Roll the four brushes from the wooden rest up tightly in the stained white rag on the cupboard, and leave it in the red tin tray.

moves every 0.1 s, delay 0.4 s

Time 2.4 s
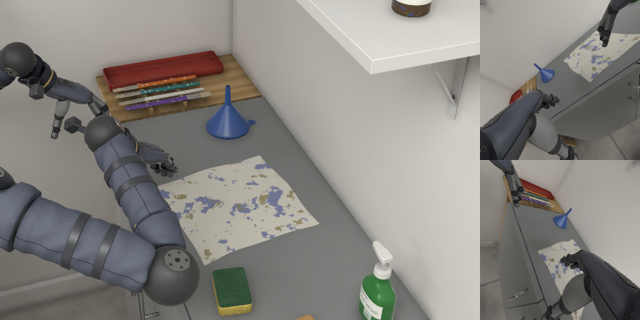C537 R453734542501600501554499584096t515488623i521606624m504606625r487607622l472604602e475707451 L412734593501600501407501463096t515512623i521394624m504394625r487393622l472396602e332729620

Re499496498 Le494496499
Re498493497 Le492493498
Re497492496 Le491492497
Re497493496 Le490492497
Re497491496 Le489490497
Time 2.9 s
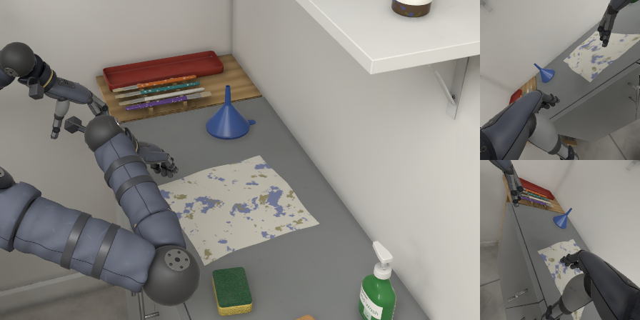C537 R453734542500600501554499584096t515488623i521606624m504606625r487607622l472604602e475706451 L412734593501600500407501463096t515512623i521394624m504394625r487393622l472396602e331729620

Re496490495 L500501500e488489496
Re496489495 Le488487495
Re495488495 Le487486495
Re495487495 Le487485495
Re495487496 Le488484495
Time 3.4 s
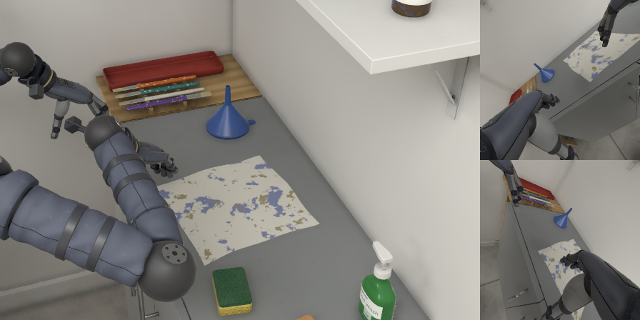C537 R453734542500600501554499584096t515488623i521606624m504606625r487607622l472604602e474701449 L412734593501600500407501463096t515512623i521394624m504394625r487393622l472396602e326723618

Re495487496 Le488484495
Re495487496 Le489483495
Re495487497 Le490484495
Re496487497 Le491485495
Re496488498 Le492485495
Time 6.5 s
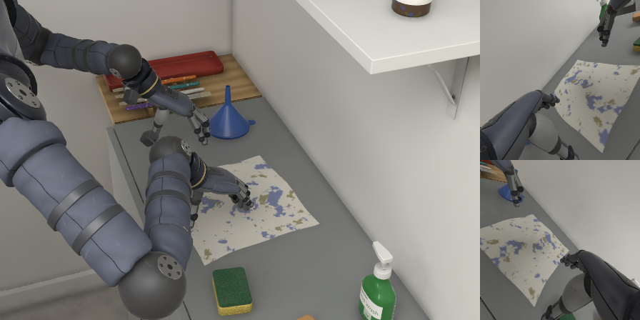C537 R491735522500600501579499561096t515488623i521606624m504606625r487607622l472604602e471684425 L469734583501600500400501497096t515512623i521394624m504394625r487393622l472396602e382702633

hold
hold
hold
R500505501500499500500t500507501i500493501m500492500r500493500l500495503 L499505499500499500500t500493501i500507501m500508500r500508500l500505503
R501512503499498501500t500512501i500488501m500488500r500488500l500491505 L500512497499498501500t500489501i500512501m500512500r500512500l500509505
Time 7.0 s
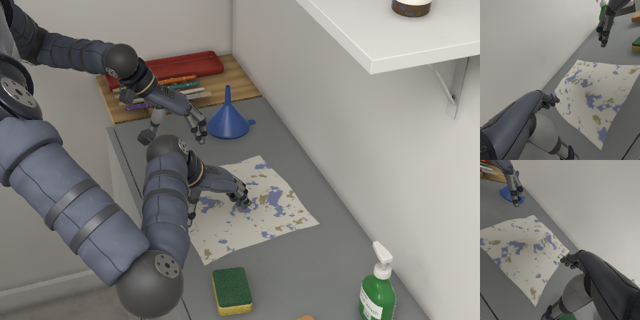C537 R490734522501600501579499562096t515488623i521606624m504606625r487607622l472604602e471684425 L468734583501600500400501497096t515512623i521394624m504394625r487393622l472396602e381702633

R502523506499497503500t500512501i500487501m500488500r500488500l500491504 L500523493499497503500t500488501i500513501m500512500r500512500l500509504
R502532509499496504500t500512500i500489500m500488500r500488500l501490504 L500532490499496504500t500487500i500512500m500512500r500512500l501510504
R502536509498495504500t500512500i500489500m500488500r500488500l501492503 L499536489499495504500t500488500i500511500m500512500r500512500l501508503
R502535509498495503500t500513500i500489500m500488500r500488500l500489502 L499534490498494503500t500487500i500511500m500512500r500512500l500511502
R502526507499496502500t500506500i500494500m500493500r500493500l500494501 L499526492499496503500t500498500i500501500m500504500r500506500l500506501
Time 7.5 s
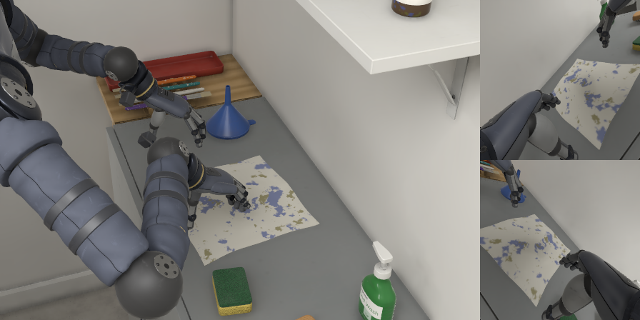C537 R490737523500600500577500563085t515497624i521596626m504597625r488598622l472598606e471686427 L467737582501600499400500495085t515504624i521404626m504403625r488403622l472402606e381704631

R500516504500497501500t500508500i500497500m500498500r500495500l500494500 L499516496499498502500t500491500i500503500m500501500r500505500l500506500
R500507502t500501500i500497500m500497500r500497500l500499500 L500507498t500499500i500503500m500503500r500503500l500501500
R500502501500500500500t500503500i500496500m500496500r500496500l500496500 L499502499500499500500t500497500m500505500r500504500l500504500
Rt500507499i500495499 L500500500t500498500i500504500m500505500
Rt501519497i500490499m500494499 L500500500t500490499i500505500m500502500
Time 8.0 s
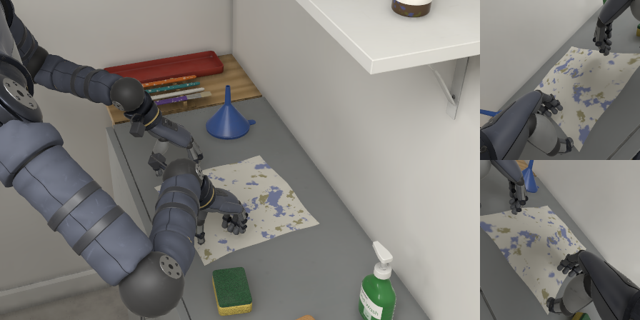C537 R491754527494600497572507569054t515512624i521581626m504582625r488582622l472584609e471691432 L467754577494600497401493487057t515489624i521417626m504417625r488418622l472416609e380711624

R500500499t500502500i500498500m500499500 Lt500498500i500502500m500501500
R500506499t500495501i500502501 L500504500t500492499i500505499m500503499
R500511500 L500509500t500503500i500499500m500501500
R500513500i500503500e500502502 L500512500t500503500
R500511501t500498500 L500513500
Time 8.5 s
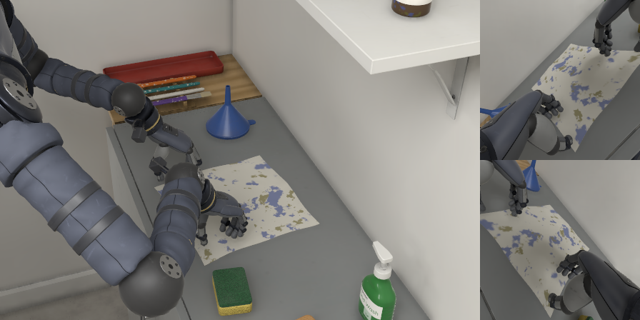C537 R491755528494600497571507570034t516526623i521573625m504576625r488578622l472580609e470692432 L467755577494600496401493486044t515481624i521423626m504422625r488422622l473420609e380711623

R500508500 L499509500
R499504500 L499505500
R494502499 L499502500
R489502497500501501500 L497502499500501500500
R484502496500502501500 L491502498
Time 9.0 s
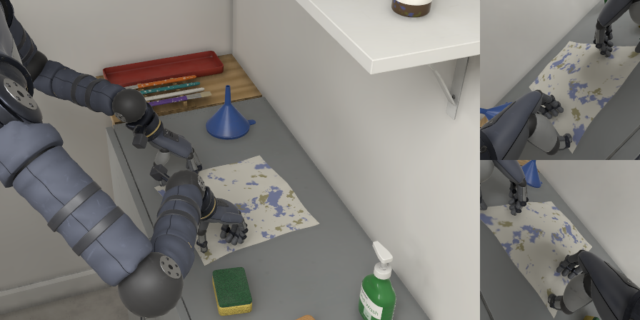C537 R491761528494600497572507570045t515517625i521577625m504577625r488578622l472580609e470693433 L467760577493600496401493486045t515483624i521423626m504423625r488422622l473420609e379712622

R481502495500502501500 L485502498500502501500
R479502494499503501500m500501501 L482502498500503501500
R478502494 L481502497e489495507
R479502495500502500500 L481502497500502501500
R479502495500503501500 L482502497500503501500m500499500
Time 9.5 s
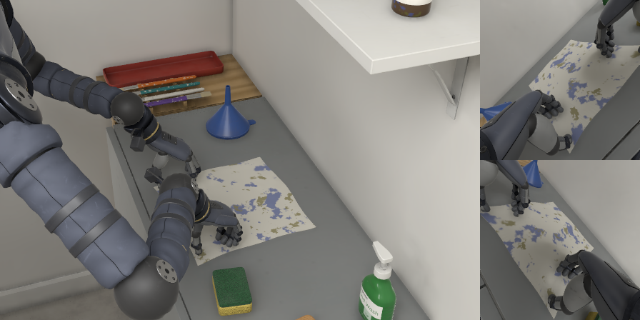C537 R486761527494600498573506568046t515516624i521578625m504577625r488578622l472580609e467695431 L465761576494600496401494487046t515483624i521423626m504423625r488422622l473420609e377712623

R479502495499503501500 L482502496500503501500i500500499
R479502494499502501500 L482502497500503501500
R478502495500502501500 L481502497500503501500
R479502495500502501500e493503497 L482502497
R482502495499502501500 L484502498500502501500i500500501m499500501
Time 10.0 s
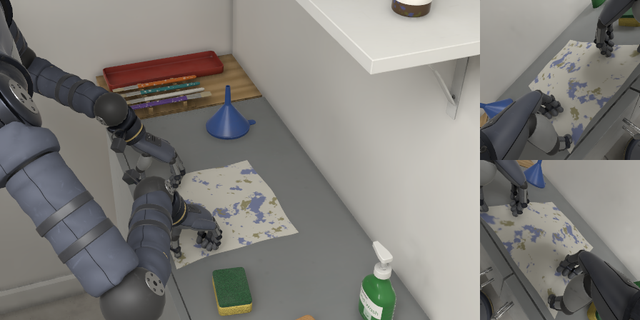C537 R476761524494600498576506565046t515517624i521578625m504578625r488578622l472580609e462697428 L456761574494600497401494492046t515483624i521422626m504422625r488422622l473420609e370709625

R485502496499502501500 L488502498
R491502498 L492502499500501501500m500501501
R496502499 Lm500501501
hold
hold
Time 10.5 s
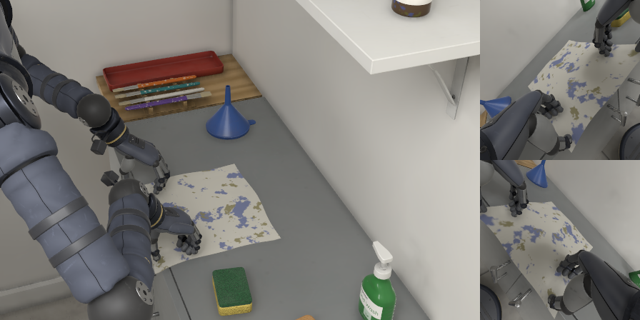C537 R466761521494600498578506562046t515517624i521578625m504578625r488578622l472580609e459699427 L447761572494600497400494496046t515483624i521422625m504422625r488422622l473420609e365707627

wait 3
R499499499 L499497501t500496500i500505499m500505500r500504500l500503500
R499496499 L500490502t500489500i500511500m500512500r500512500l500511500
R500491500 L503482508500496500500t500492499i500504499m501502499r500507500l500507500
R501487500 L504479516501489499500t500499500i500501500m500502500r500502500l500501500
R504484499 L507483529502479498500t500498500i500504500m500503500r500503500l500503500
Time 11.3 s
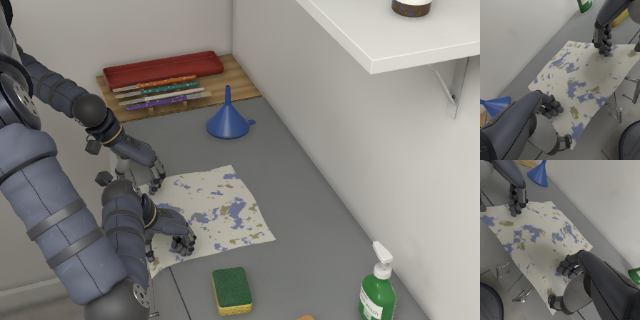C537 R464761521493600498579506562046t515517624i521578625m504578626r488578622l472580609e458700426 L445760572493600497400493496044t515483624i521424625m504424626r488423622l472421609e364707627

R509483498500499500500 L511489540503471497500i500503500m500505500
R519486497500491499500m500499499 L513492546504467497500i500504500m500504500e499504495
R528490496501484499500 L513493548504466497500t500497500i500502500e503506494
R535492494501481499500 L514493548504466496500t501487497i500507499m500504499e506509491
R538493493502480499500 L512494547504465496500t500498500i500501500m500501500e510510489
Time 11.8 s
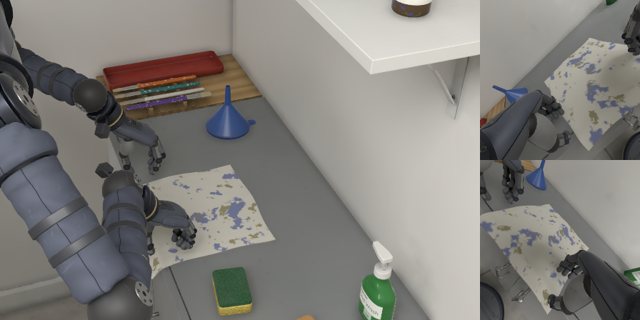C537 R466754520493600498578507562046t515517624i521578625m504578626r488578622l472580609e460697425 L449752584497600498405496468028t515475624i521432625m504432625r488432622l472430610e363707628

R539493493502480499500 L511494546504465497500t500491498i500504499m500503499
R539492493502481499500 L509495545505466497500t499505502i500497501m500499501
R539492493501481499500 L508497545505468497500
R540492493501481499500 L508498547504470498500
R540493493501481499500 L507499551503472499500t500503500m500499500
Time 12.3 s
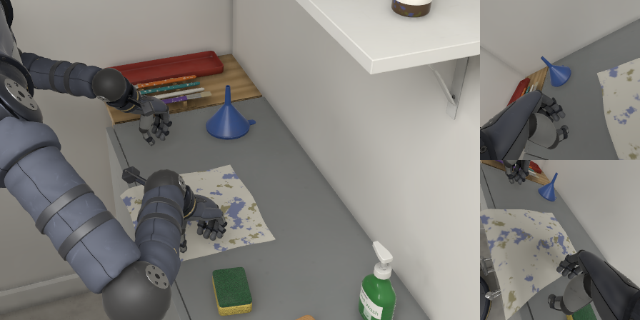C537 R484749518496600498553504585046t515517624i521578625m504577625r488578622l472580609e468682420 L454748610502600504443505418017t516468623i521436625m504435625r488434622l472431610e367711623

R539493494501481499500 L506500554503475500500e520498502
R538493494502481499500 L503502555504476500500e520496505
R536493494502481499500 L502503554504476500500e521496504
R530494495501483499500 L501503549503478500500e521496502
R525494497501487499500 L500502542503481500500e520495502
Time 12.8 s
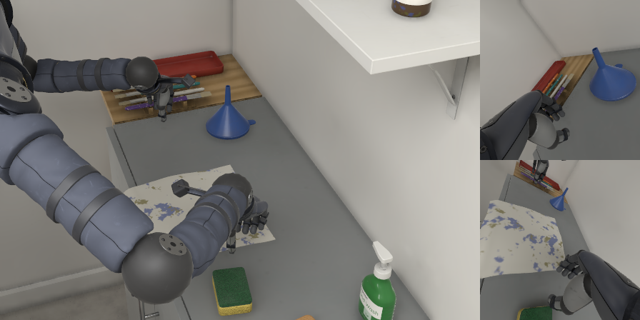C537 R506745515498600499520501598046t515517624i521578625m504577625r488578622l472580609e476670422 L457747637500599512494512401023t515472624i521434626m504434626r488434622l472431610e376713620

R516496498501491499500 L499502529502486500500
R509498499501494499500 L499502517502492500500
R503499499 L499501508
R500500499 L500499502500499500500
L500499500
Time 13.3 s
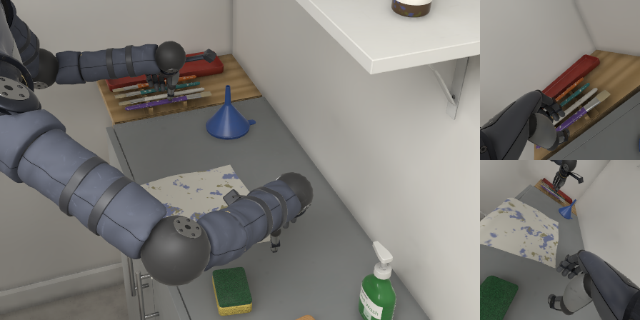C537 R522742513500600501494499600046t515517624i521578625m504577625r488578622l472580609e481671429 L457749661495599515531516406023t515472624i521434626m504434626r488434622l472431610e387711622

hold
R500500500 L500502500
L499506500
L499511499
L499516499
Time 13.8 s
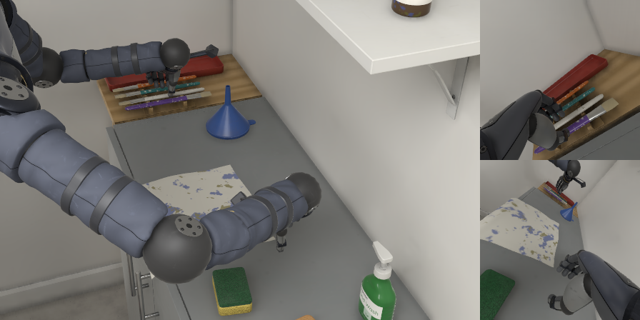C537 R523742513500600502491498600046t515517624i521578625m504577625r488578622l472580609e481671429 L457749663494599516534517408023t515472624i521434626m504434626r488434622l472431610e388711622

L499518499
L499517499
L499513500
L500507500
hold
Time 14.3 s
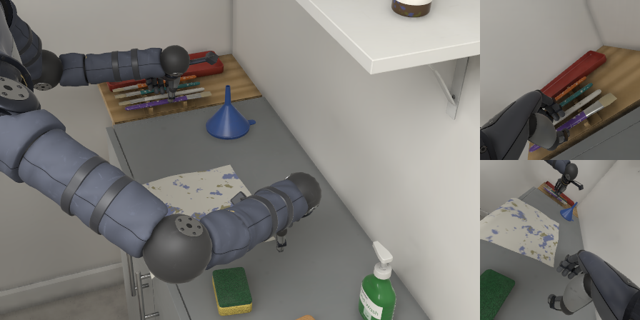C537 R523742513500600502491498600046t515517624i521578625m504577625r488578622l472580609e481671429 L456755663494599516534517408023t515472624i521434626m504434626r488434622l472431610e388712620

hold
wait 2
L499500500500501500500t500496500i500505500m500504500r500505500l500505500
L499501500500502500500t500495500i500506500m500505500l500506500
L500501501500503500500i500506500m500505500r500505500l500506500
L500500500500504500500t500496500i500506500m500505500r500505500l500506500
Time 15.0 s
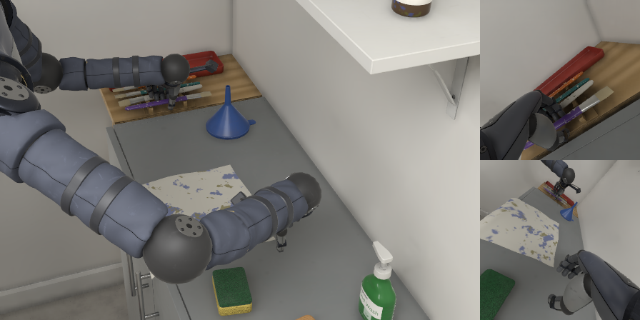C537 R523742513500600502491498600046t515517624i521578625m504577625r488578622l472580609e481671429 L456759663494599516534517408023t515472624i521434626m504434625r488434622l472431610e388713619

L500499500500505500500t500496500i500506500m500505500r500505500l500506500
L500499500500505500500t500501500i500507499m500505500r500506500l500506500
L500500500500504500500i500501499m500505500r500506500l500506500
L500500500500503499500m500505500r500506500l501505500
Lt500498500i500501500m500500499
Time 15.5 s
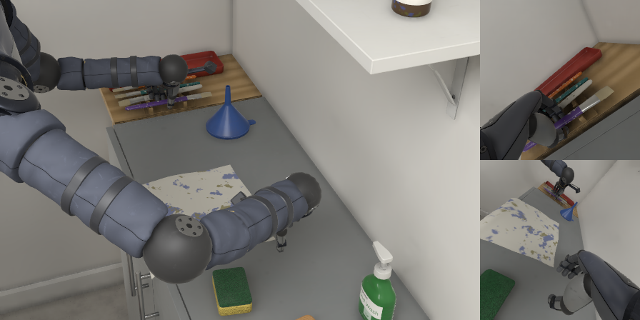C537 R523742513500600502491498600046t515517624i521578625m504577625r488578622l472580609e481671429 L456759663495598516529517406011t515467624i521441626m504441626r488440622l472439610e385713620

L500500500500500500500t500496499i500503500m500499499
L500500500
Lt500497499
L500499500r500502500l500501500
L500495500l500502500
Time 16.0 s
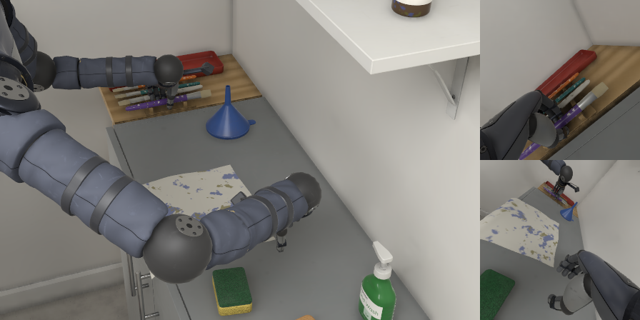C537 R523742513500600502491498600046t515517624i521578625m504577625r488578622l472580609e481671429 L456759663496599517524517404007t515468624i521445625m504446625r488449622l473447610e384712620

L500489500
L500480497e499496507
L500474491500502500500
L500477477499508500500
L500484462498516500500
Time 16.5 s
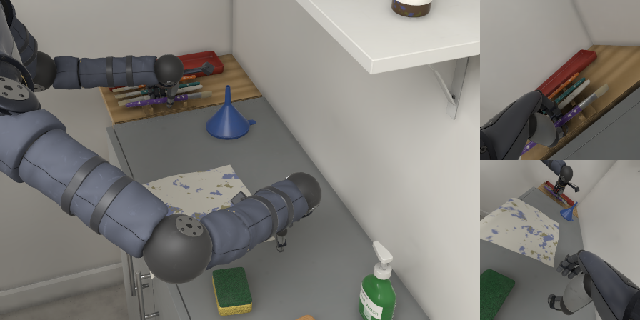C537 R523742513500600502491498600046t515517624i521578625m504577625r488578622l472580609e481671429 L456758663496598517524517405004t515465624i521447625m504445625r488451622l473448610e384712621

L501491448497521501500
L502495440496523501500e486503496
L504498438496522500500e491504494
L507500440496521500500e497505492
L510502443496523501500
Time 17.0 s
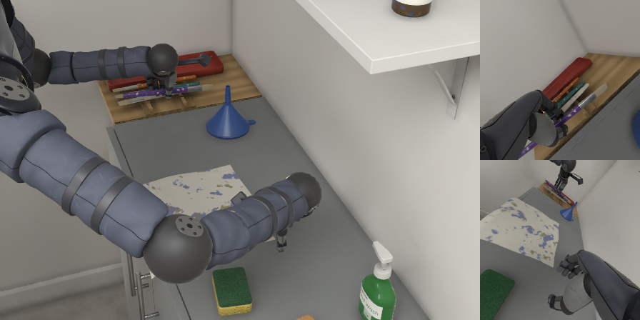C537 R523742513500600502491498600046t515517624i521578625m504577625r488578622l472580609e481671429 L457747651499599516508516402004t515465623i521447625m504445625r488451622l473449610e378712622

L512502447496526503500
L514504447496527504500
L517505445495527504500e515503493
L518506443495527503500e518503492
L519505444496526503500e521503490
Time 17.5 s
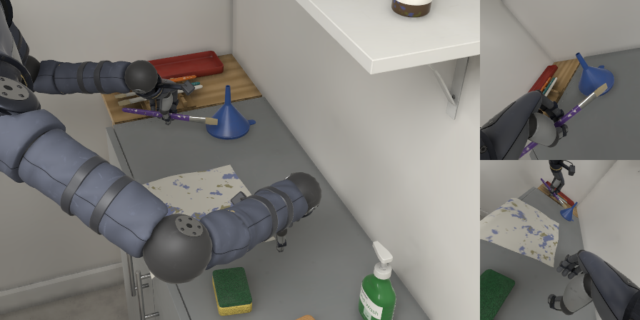C537 R523742513500600502491498600046t515517624i521578625m504577625r488578622l472580609e481671429 L462747618502600509466509406004t515465623i521447625m504445625r488451622l473449610e377715618

L519506444496526504500
L520505444496526504500
L519505445495525503500
L517505449496524503500
L514505458497520502500e522498489
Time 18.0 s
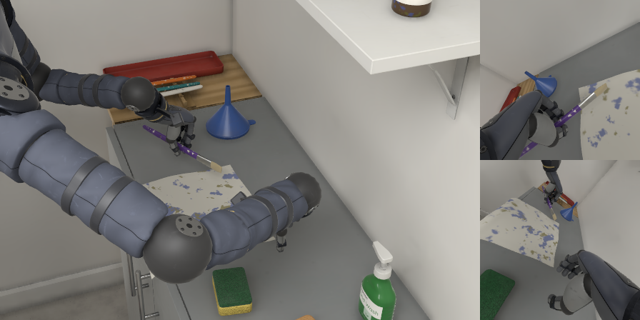C537 R523742513500600502491498600046t515517624i521578625m504577625r488578622l472580609e481671429 L472749588498600501425499434004t515465623i521447625m504445625r488451622l473449610e388717613

L511503467497515502500
L507502478497510501500
L504501487498506501500
L502501494499503500500
hold
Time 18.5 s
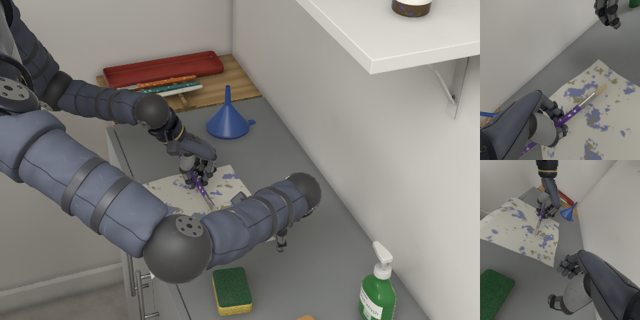C537 R523742513500600502491498600046t515517624i521578625m504577625r488578622l472580609e481671429 L481752562491600498404491472004t515465623i521447625m504445625r488451622l473449610e400717605

hold
hold
hold
hold
L499505500
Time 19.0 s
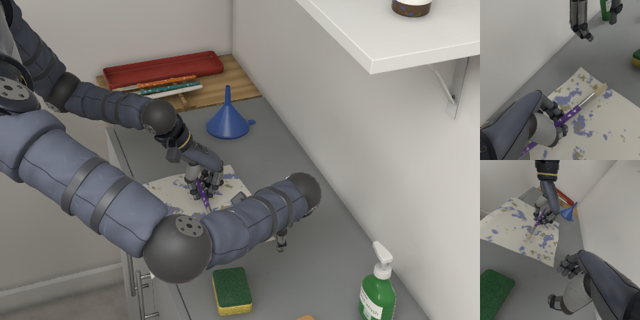C537 R523742513500600502491498600046t515517624i521578625m504577625r488578622l472580609e481671429 L483753557490599496403490480004t515465623i521447625m504445625r488451622l473449610e402717604

L498510500
L498513500
L498514500
L499512500
L500508500
L500504500
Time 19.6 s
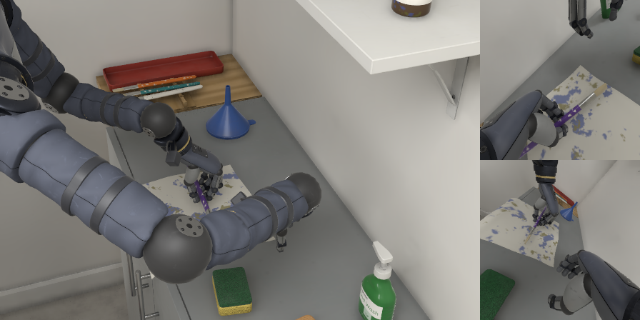C537 R523742513500600502491498600046t515517624i521578625m504577625r488578622l472580609e481671429 L483756557490599496403490480004t515465623i521447625m504445625r488451622l473449610e401717604

hold
hold
Lt500499500
Lt500501500i500498500m500498500r500497500l499497500
Lt500503501i500493501m500494501r500493500l499489501
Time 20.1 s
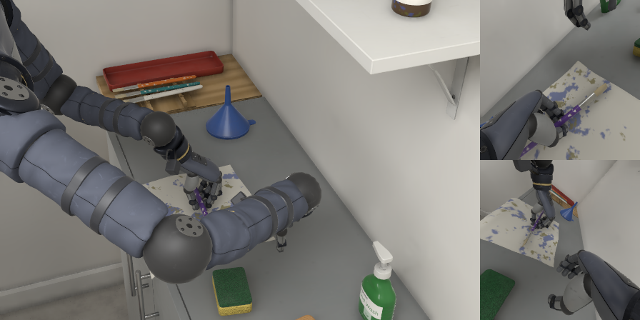C537 R523742513500600502491498600046t515517624i521578625m504577625r488578622l472580609e481671429 L483760556490599496403490480004t515465623i521447625m504445625r488451622l473449610e399718603

Lt500505501i500490500m500492501r500489500l499487500
Ll500489500
Lr500492500l501495499
Ll501497499
hold
Ll500499500
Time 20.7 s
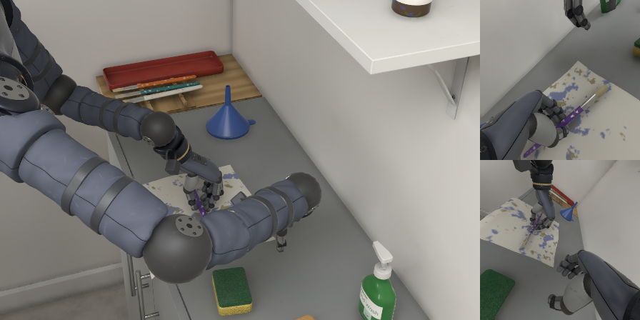C537 R523742513500600502491498600046t515517624i521578625m504577625r488578622l472580609e481671429 L483760556490599496403490480015t515469624i521438625m504438626r488441622l472437610e399718603

hold
L500499500
hold
hold
hold
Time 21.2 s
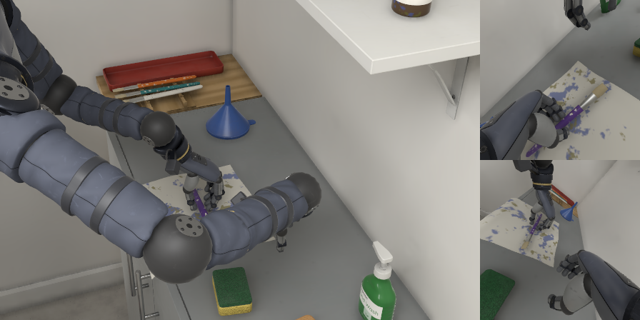C537 R523742513500600502491498600046t515517624i521578625m504577625r488578622l472580609e481671429 L483760557490599496403490480018t515470625i521437625m504437626r488437622l473434609e399718603

hold
hold
hold
L499498500m500499500r500499500
L499493500t500503500i500498500m500497500r500497500l500498500
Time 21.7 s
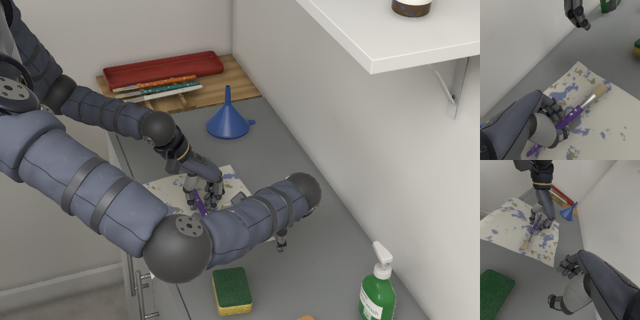C537 R523742513500600502491498600046t515517624i521578625m504577625r488578622l472580609e481671429 L483760557490599496403490480018t515470625i521437625m504437626r488437622l473434609e399718603

L500487501
L499478506t500502500i500498500
L496471512501498500500
L490478527502488499500e493497514
L486489543503477497500e482499515
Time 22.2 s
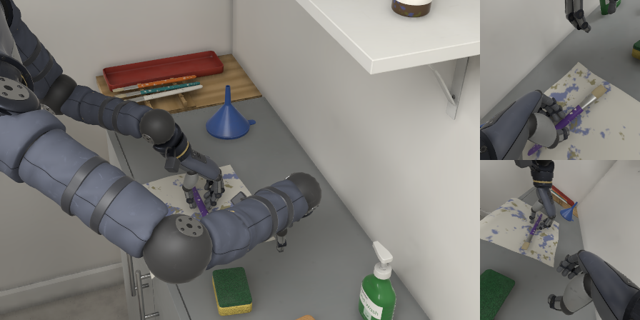C537 R523742513500600502491498600046t515517624i521578625m504577625r488578622l472580609e481671429 L482757557490599496403490480022t515472625i521435625m504435626r488434622l472433609e400717604

L482496554504472497500e474501516
L480497560504472496500
L479498562504472496500
L479498562505471497500
L480498562505470497500e478496513
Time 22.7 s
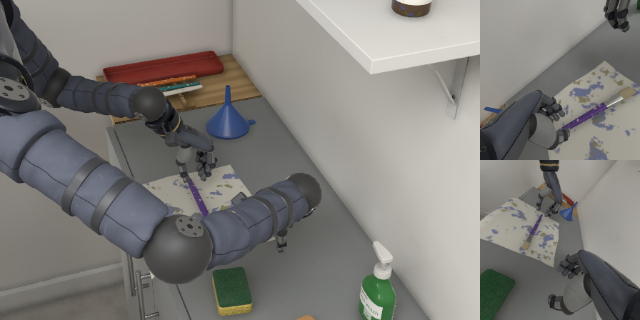C537 R523742513500600502491498600046t515517624i521578625m504577625r488578622l472580609e481671429 L477748574495600498412494453023t515472625i521434625m504434626r488434622l472432609e393716610

L482498561505470496500e481495512
L483499560505470496500e485496508
L484501559505469497500e490498505
L486501558504473498500e494497506
L488501558504477499500e496495508
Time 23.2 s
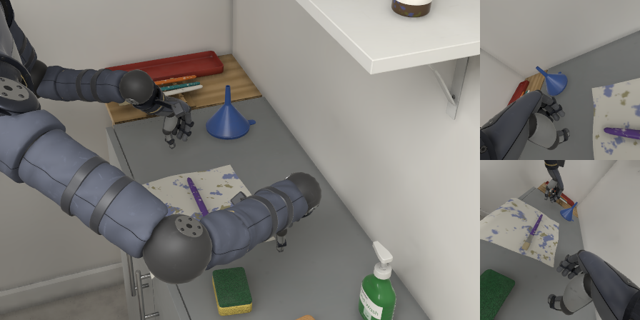C537 R523742513500600502491498600046t515517624i521578625m504577625r488578622l472580609e481671429 L465746607501600505449505414023t515472625i521434625m504434626r488434622l472432609e379715618

L489502557503479500500e500494508
L491503556503479500500e504495507
L492503555503478500500e509495506
L493503553503478501500
L494503548502480501500
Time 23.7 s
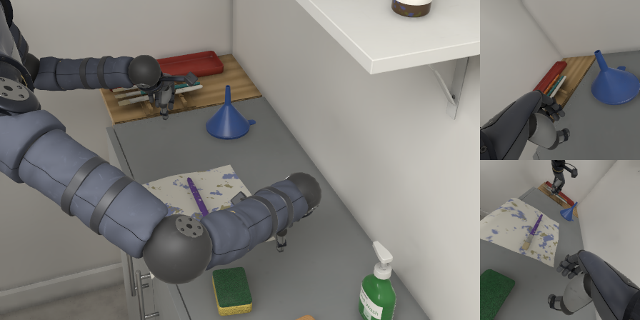C537 R523742513500600502491498600046t515517624i521578625m504577625r488578622l472580609e481671429 L457747639501599512495512401023t515472625i521434625m504434626r488434622l472432609e376713621

L494503542502483500500
L496502530502488500500
L498501518502492500500
L499500508
hold
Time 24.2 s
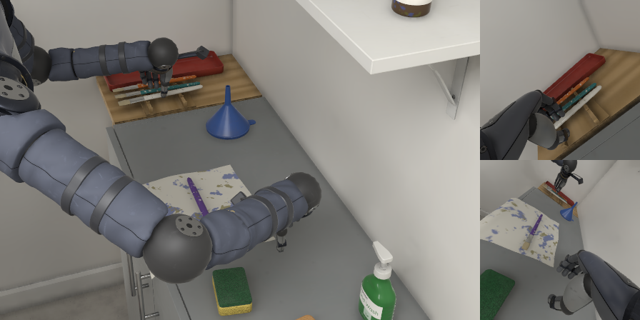C537 R523742513500600502491498600046t515517624i521578625m504577625r488578622l472580609e481671429 L452749666494599515532516407023t515472625i521434625m504434626r488434622l472432609e382710624

hold
hold
L499506500
L499512500
L500517499
L500518499
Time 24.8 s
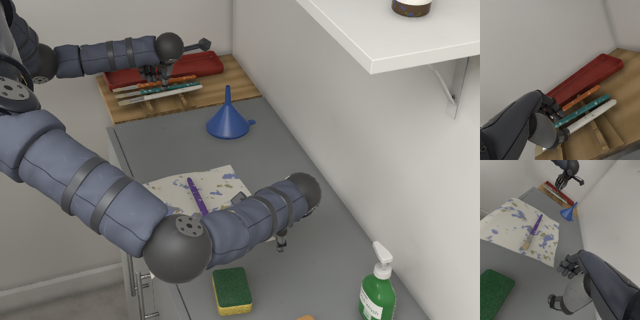C537 R523742513500600502491498600046t515517624i521578625m504577625r488578622l472580609e481671429 L451749671493598516538517409023t515472625i521434625m504434626r488434622l472432609e384709624

L500517499
L500513500
L500507500
hold
hold
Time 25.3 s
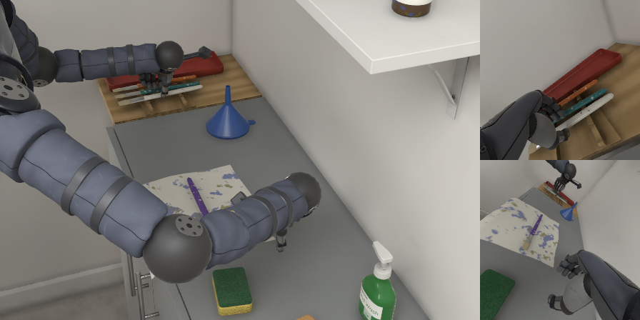C537 R523742513500600502491498600046t515517624i521578625m504577625r488578622l472580609e481671429 L451756671493598516538518409023t515472625i521434625m504434626r488434622l472432609e385711622

Lt500494500i500504500m500506500r500506500l500505500
L500500500500502500500e497498504
L499500500500503500500t500494500i500504500m500506500r500506500l500505500
L499500500500504500500t500495500i500505500m500506500r500506500l500505500
L500500500500505500500t500499500m500506500r500506500l500505500
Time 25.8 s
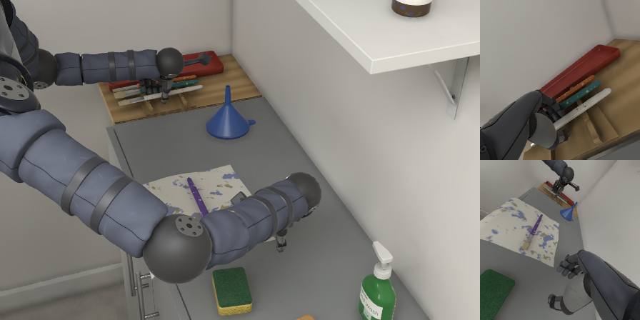C537 R523742513500600502491498600046t515517624i521578625m504577625r488578622l472580609e481671429 L451759671493598516538518409023t515472625i521435625m504434626r488434622l472432609e385711622

L500500500500505500500i500505500m500506499r500506500l500505500
L500500500500504500500i500505500m500506499r500506500l500506500
L500499500500503500500t500501500i500505500l500505500
Li500506500l500504500
Lt500496499i500502499
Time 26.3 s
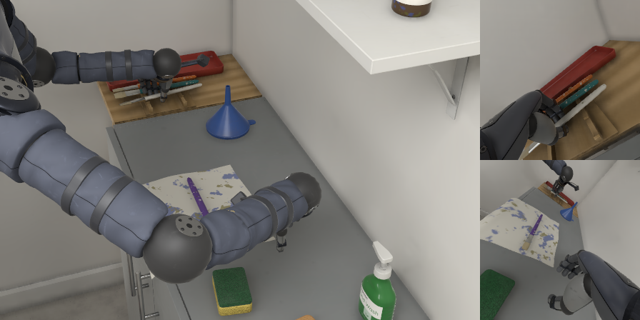C537 R523742513500600502491498600046t515517624i521578625m504577625r488578622l472580609e481671429 L451759671494598517532518407008t515465625i521441625m504444626r488444622l472441609e382711623

Lt500494499i500501499
Li500500499r500502500l500501500
Lr500504499l500504500
L500495500
L500489499i500501500m500501500
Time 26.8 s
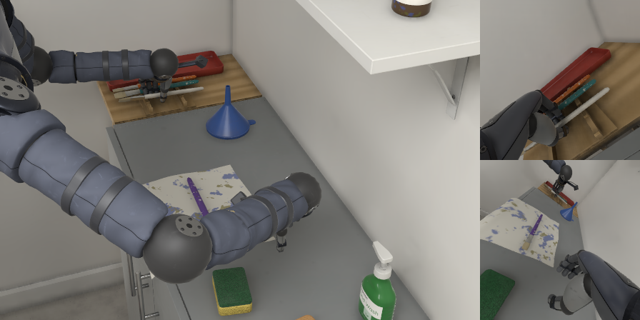C537 R523742513500600502491498600046t515517624i521578625m504577625r488578622l472580609e481671429 L451759671495598517529518406002t515465624i521448625m504449625r487449622l472447609e381711624

L500479496
L501472489500501500500r500501500
L504477473499509500500t500498500
L506486457497517500500e486501500
L507493444497521500500e485503498
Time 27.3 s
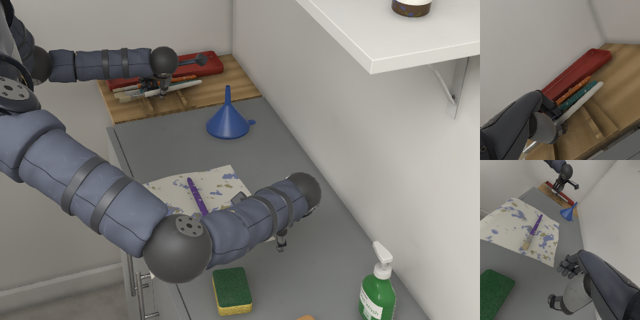C537 R523742513500600502491498600046t515517624i521578625m504577625r488578622l472580609e481671429 L451756670495598517529518406000t515462624i521447625m504450625r487452621l472451609e380710624

L508496438497522500500i500502499m500501500e489505494
L510498435497522500500e495507490
L512499435496522501500t500498499i500502500e501507489
L514501438496523501500e505507489
L516502441496524502500e508506490
